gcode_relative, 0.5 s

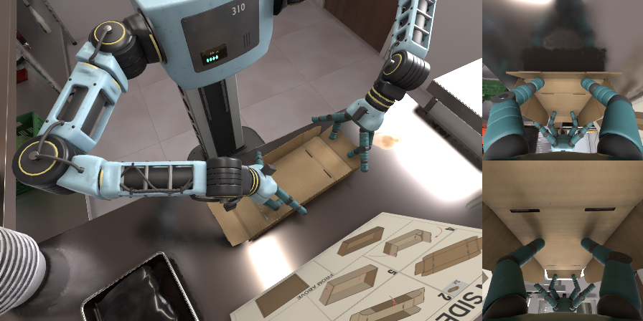R 431 -66 28, 1 56 -83, -100 1 0, 52, tips 18 -34 132, 19 35 132, -19 94 114, -19 -92 116. L 428 141 36, -1 -53 -85, 100 -1 -1, 52, tips 19 34 131, 19 -34 131, -19 -93 115, -19 92 115. Base. Camera 634 -245 617, -46 21 -86, 52 85 -7

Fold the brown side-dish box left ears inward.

T1 G91 G1 X0.3 Y0.3 Z-0.2 A0.0 B0.0 C0.0 S52.8
T1 M100 (thumb) 0.9 -0.8 -4.3
T1 M100 (index) 0.0 0.7 -4.1
T1 M100 (middle) 0.0 1.1 -1.8
T1 M100 (ring) 0.0 -7.9 -7.7
T2 G91 G1 X0.9 Y0.6 Z-1.9 A-1.1 B0.1 C0.2 S51.9
